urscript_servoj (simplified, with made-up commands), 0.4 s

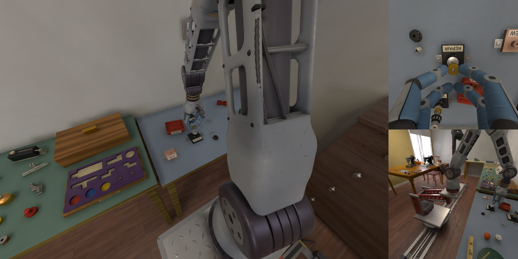R joints 13 24 123 0 34 -103, 744 -103 88, 0 0 -100, 1 100 0, 17, tips 18 -16 146, 18 17 146, -18 8 144, -18 -8 144. Torso joints 335. Base. Head -31 45. Camera 306 149 549, 61 -36 -71, -51 -86 0
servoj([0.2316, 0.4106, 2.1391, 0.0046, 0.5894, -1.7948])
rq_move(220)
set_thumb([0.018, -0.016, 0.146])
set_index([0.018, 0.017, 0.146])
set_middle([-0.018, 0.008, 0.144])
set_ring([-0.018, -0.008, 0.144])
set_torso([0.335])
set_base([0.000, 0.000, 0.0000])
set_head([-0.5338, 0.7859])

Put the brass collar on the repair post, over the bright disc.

servoj([0.2317, 0.4180, 2.1409, 0.0047, 0.5802, -1.7949])
rq_move(250)
set_thumb([0.018, -0.011, 0.145])
set_index([0.018, 0.009, 0.144])
set_middle([-0.018, 0.008, 0.143])
set_base([0.000, 0.000, 0.0001])
set_head([-0.5351, 0.7838])
